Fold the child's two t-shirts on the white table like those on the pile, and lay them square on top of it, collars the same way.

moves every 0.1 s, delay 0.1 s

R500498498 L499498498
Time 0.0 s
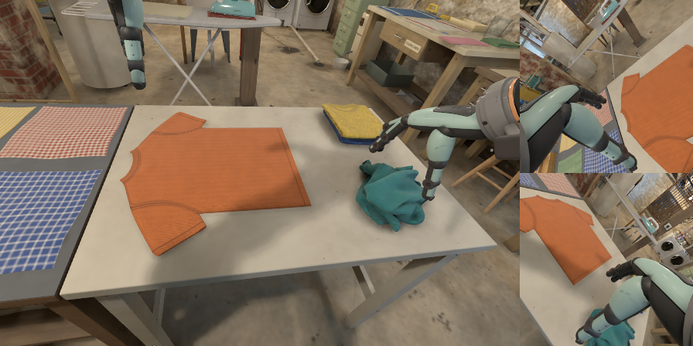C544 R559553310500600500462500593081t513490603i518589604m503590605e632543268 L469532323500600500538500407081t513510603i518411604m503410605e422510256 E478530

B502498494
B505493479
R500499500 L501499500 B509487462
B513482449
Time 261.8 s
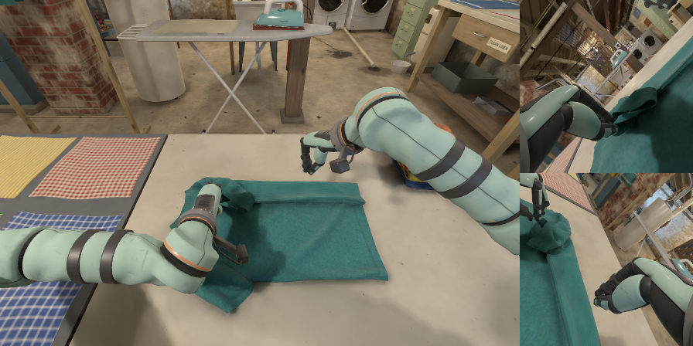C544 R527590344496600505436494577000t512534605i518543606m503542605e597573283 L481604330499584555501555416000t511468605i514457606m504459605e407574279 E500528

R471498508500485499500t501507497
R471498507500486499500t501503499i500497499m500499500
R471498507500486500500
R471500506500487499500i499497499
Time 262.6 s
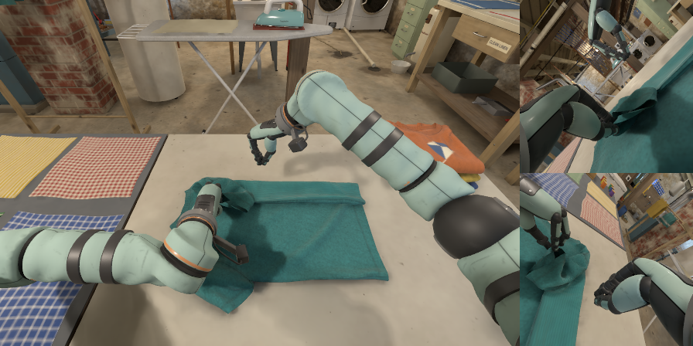C544 R502592351498600500410498544000t513534604i518542605m503541605e571569292 L481604330499584555501555416000t511468605i514457606m504459605e407574278 E500528

R477507504500491498500
R487503501500494499500
hold
R501498498
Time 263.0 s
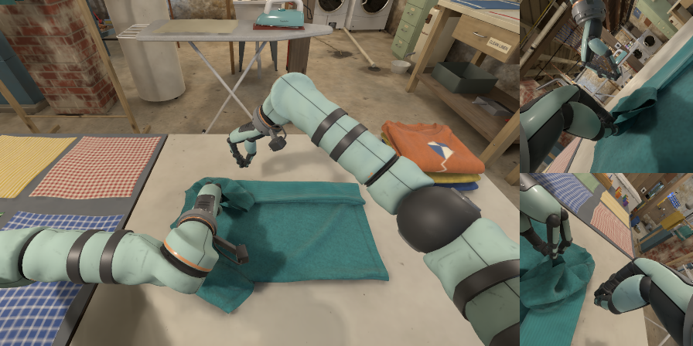C544 R494595352500600499406500533000t513534604i518542605m503541605e562567292 L481604330500584555501555416000t511468605i514457606m504459605e407573278 E500528

Rt500503499i500498499
hold
hold
R501498499
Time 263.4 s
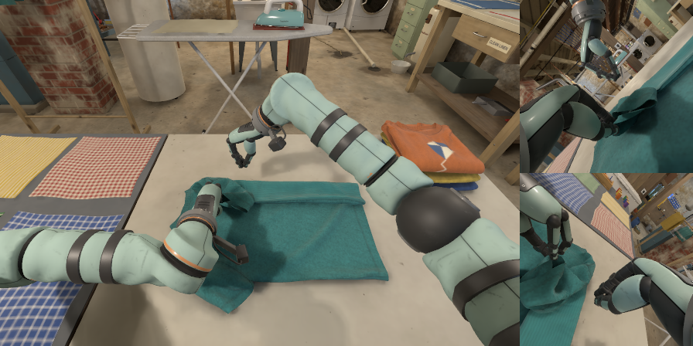C544 R494595352500600500406500533000t512534604i518542605m503541605e562567292 L481604330500584555501555416000t511468605i514457606m504459605e407573278 E500528

R502498499t501503499i499497499
hold
hold
hold
R500504498
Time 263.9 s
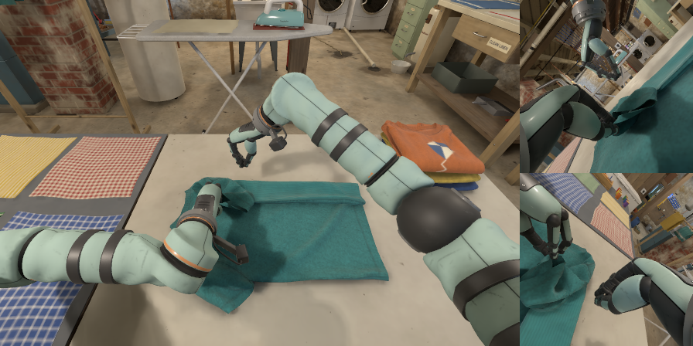C544 R494595352500600500406500533000t512534604i518542605m503541605e562567292 L481604330499584555501555416000t511468605i514457606m504459605e407573278 E500528

R499509498
R499512498
R499513498
R499515498
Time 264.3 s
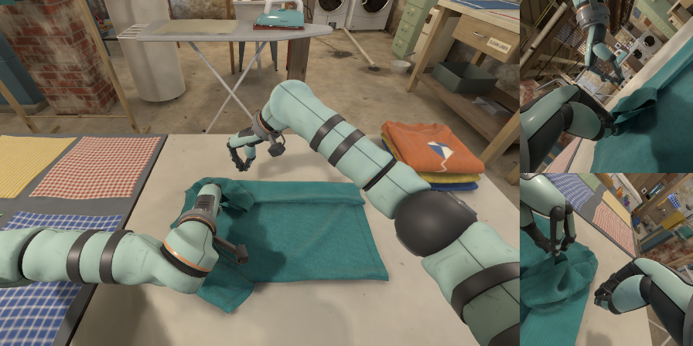C544 R493599352500600500406500533000t512534604i518542605m503541605e562570292 L481604330500584555501555416000t511468605i514457606m504459605e407573278 E500528

R498515497
R498514497
R498514497
R498512497
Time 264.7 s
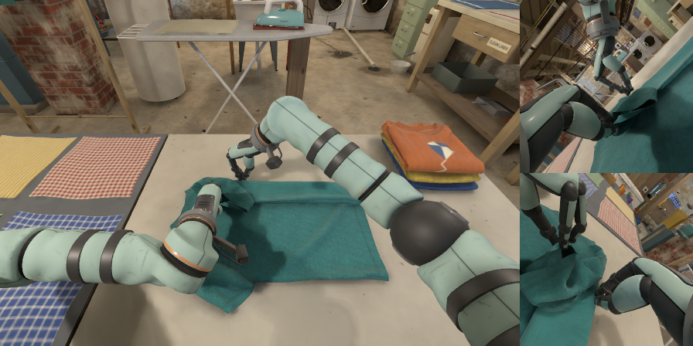C544 R492607352500600500406500533000t512534604i518542605m503541605e561574290 L481604330500584555501555416000t511468605i514457606m504459605e407573278 E500528

R499510498t501506498i499493497m500497499
R500505498t502512496i499489496m500495498
Rt502516494i499487495m501495498
hold
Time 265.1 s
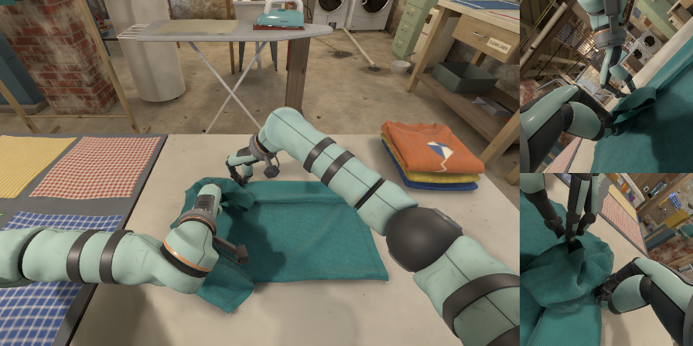C544 R492610351500600500406500533000t512535604i518540605m503539604e561576290 L481604330500584555501555416000t511468605i514457606m504459605e407574279 E500528

Rm501496498
R501500499
R501500499
hold
L501498497
L502496494
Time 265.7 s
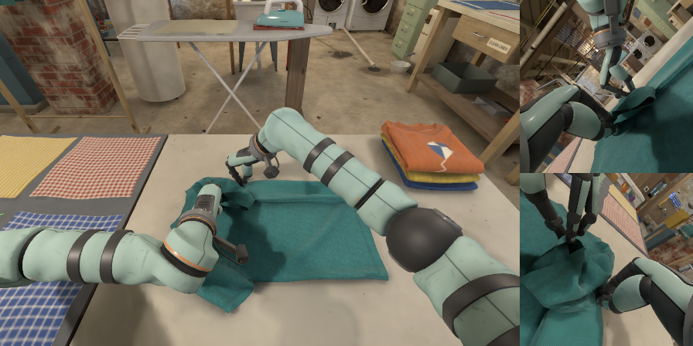C544 R492610351500600500406500533000t510535604i515539604m504539605e561576290 L481604330499584555501555416000t511468605i514457606m504459605e407574279 E500528

L503495491e502499502
L504495488
L505496487
L505497487
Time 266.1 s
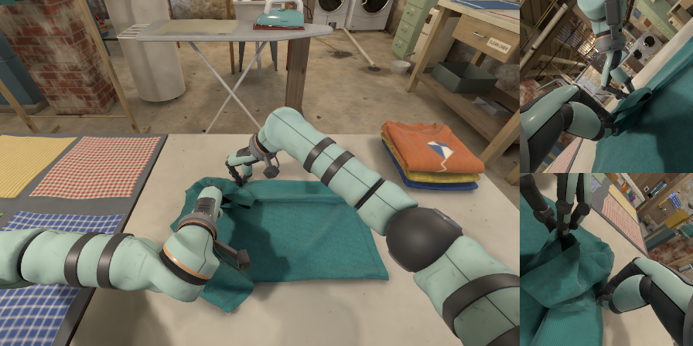C544 R492610351500600500406500533000t510535604i515539604m504539605e561575290 L482603326500584555501555416000t511468605i514457606m504459605e408575279 E500529

L505499488
L505500489
L504500491
hold
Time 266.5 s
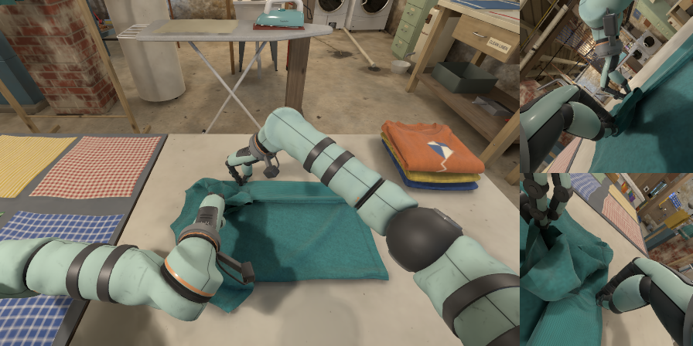C544 R492610351500600500406500533000t510535604i515539604m504539605e561575290 L484603321500584555501555416000t511468605i514457606m504459605e409579278 E500528

hold
L501499499
hold
hold
L500499497
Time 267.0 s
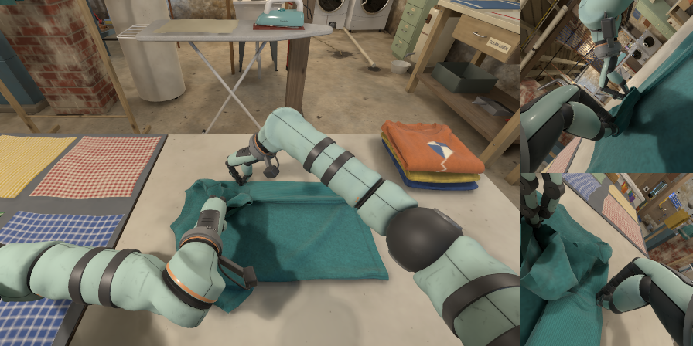C544 R492610351500600500406500533000t510535604i515539604m504539605e561575290 L484603321500584555501555416000t511468605i514457606m504459605e410579278 E500528

L500500495
L500500493e500500500
L500500492
L500500492
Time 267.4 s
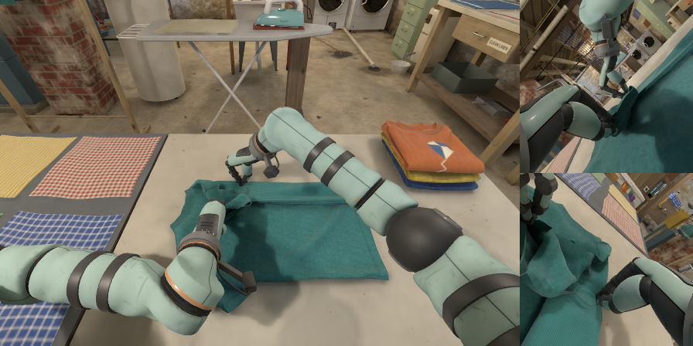C544 R492610351500600500406500533000t510535604i515539604m504539605e561575290 L484604318500584555501555416000t511468605i514457606m504459605e410580278 E500528

L500501493
L500500493
L500500493
hold
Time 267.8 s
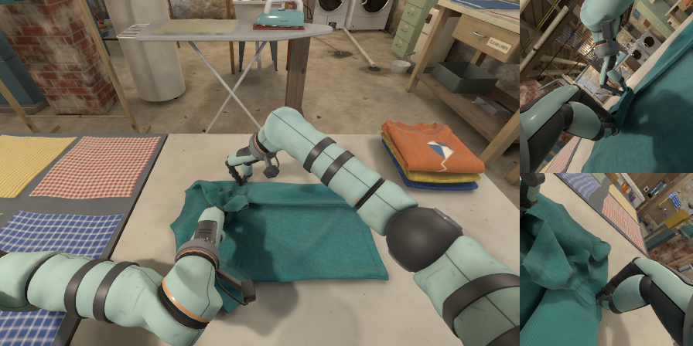C544 R492610351500600500406500533000t510535604i515539604m504539605e561575290 L484605315500584555501555416000t511468605i514457606m504459605e409582276 E500528

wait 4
L501498499
hold
hold
hold
L500501501
L500503503
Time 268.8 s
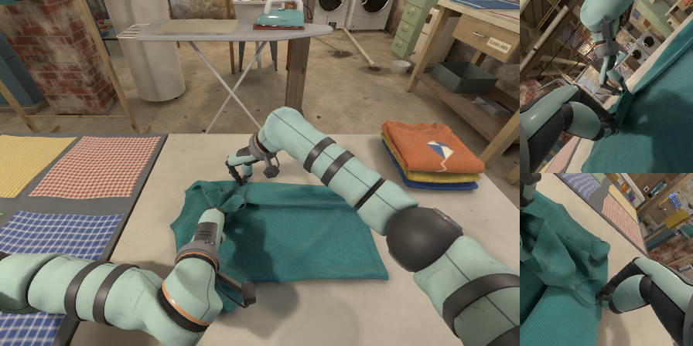C544 R492610351500600500406500533000t510535604i515539604m504539605e561575290 L484605316499584555501555416000t511468605i514457606m504459605e409582276 E500528

L500504503
L499504503
hold
hold
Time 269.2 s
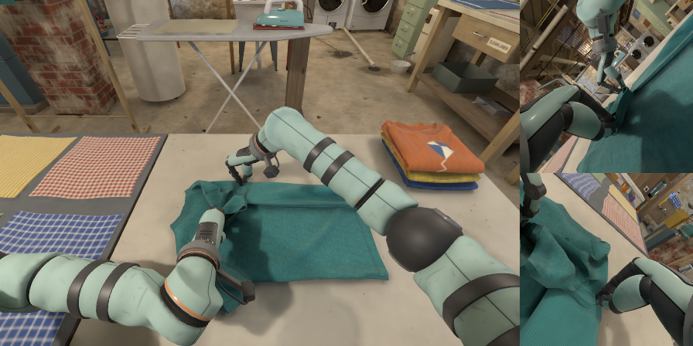C544 R492610351500600500406500533000t510535604i515539604m504539605e561575290 L483607317500584555501555416000t511468605i514457606m504459605e409582276 E500528

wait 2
Lt503483494i502511496m500503498
L501499498t502494497i503502498m500495499
L500500498t501506499i502490500m500487500
L500500498t500511499i501488499m500486500
L500499497t500513500i501486499m500487500
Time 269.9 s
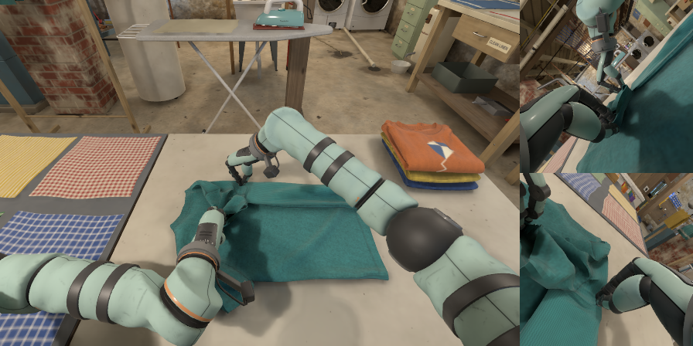C544 R492610351500600500406500533000t510535604i515539604m504539605e561575290 L483608317499584555501555416010t513472604i517450605m503448605e409582276 E500528

Lt500508501i501492500m500494501
L501499498m500498500
hold
L500499498i500501500e500496502
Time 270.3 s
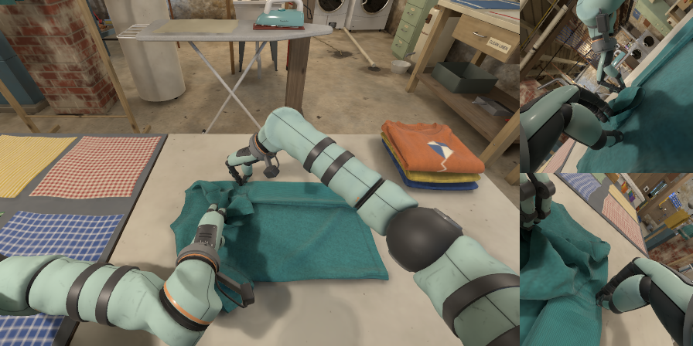C544 R492610351500600500406500533000t510535604i515539604m504539605e561575290 L483608316499584555501555416025t513480605i518442605m503442605e409583276 E500528

L500500498
Lt500500499
hold
hold
L501498499
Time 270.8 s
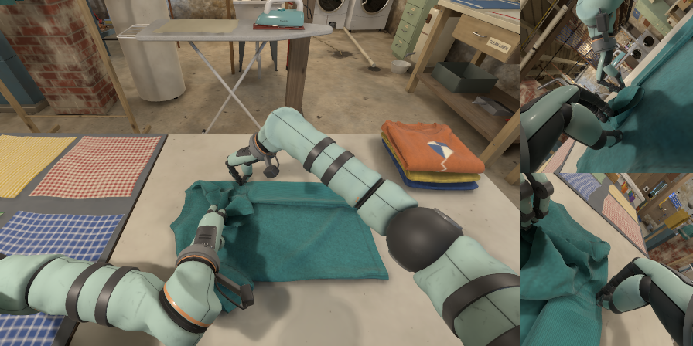C544 R492610351500600500406500533000t510535604i515539604m504539605e561575290 L483608316499584555501555416024t513479604i518443605m503442605e409582276 E500528

L501498498499500500500
L500500494496500500500t501494499i499504499m500502500
L499501490492500500500t501488497i499508498m500504499
L499499487490500500500t501486497i499509498m500504499
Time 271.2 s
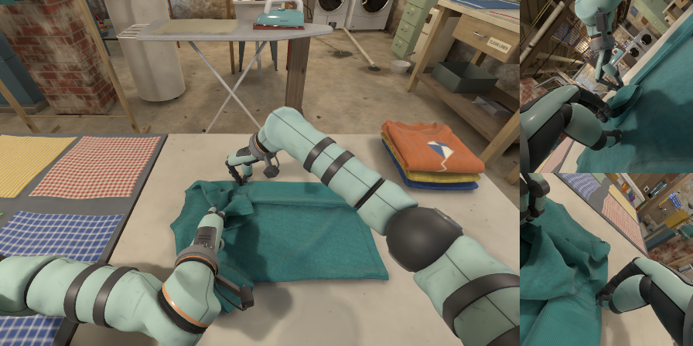C544 R492610351500600500406500533000t510535604i515539604m504539605e561575290 L483608313500587549501549413016t513474603i517446604m503444605e409583275 E500528

L499497487489500500500t500492498i500505499m500503499
L499494489488500500500t499510503i501493502m500497501e500497502
L499491491488500500500e500493504
L498486493490500500500e500491504
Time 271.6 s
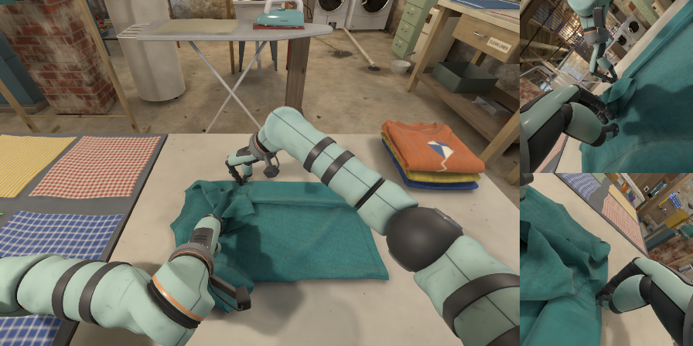C544 R492610351500600500406500533000t510535604i515539604m504539605e561575290 L482607308500594533501533406018t513475604i518445605m503444605e408583276 E500529

L497481495491500501500
L496477496491500501500
L495475497491500500500
L494477498491501500500
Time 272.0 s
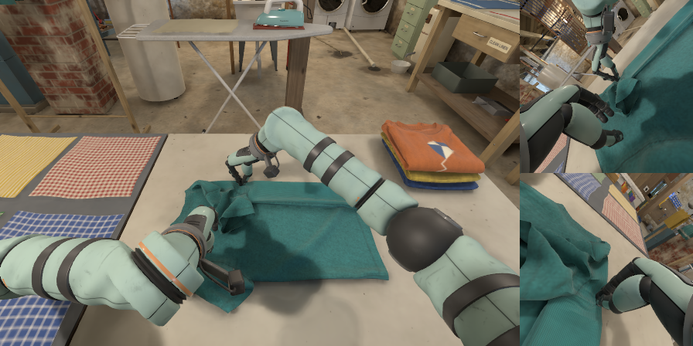C544 R492610351500600500406500533000t510535604i515539604m504539605e561575290 L480598306500598520500520402024t512479605i518443605m503443605e408576278 E500528

L493479498492502500500
L492481498493503500500
L490482498495505501500
L488483499496506501500
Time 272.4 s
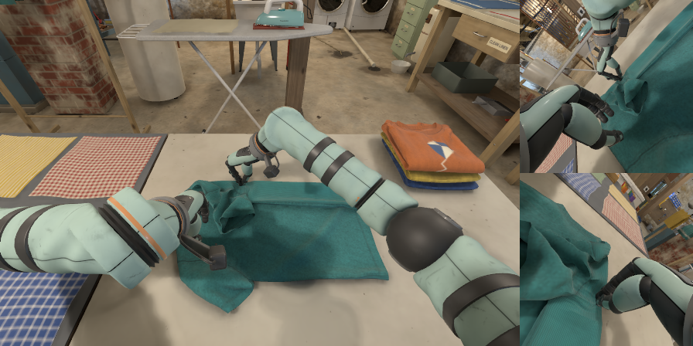C544 R492610351500600500406500533000t510535604i515539604m504539605e561575290 L476590305500600510495510401024t512479605i518443605m503443605e403567278 E500528

L488484500496505501500
L488486500495505501500
L488488500496505500500
L487489501497504500500
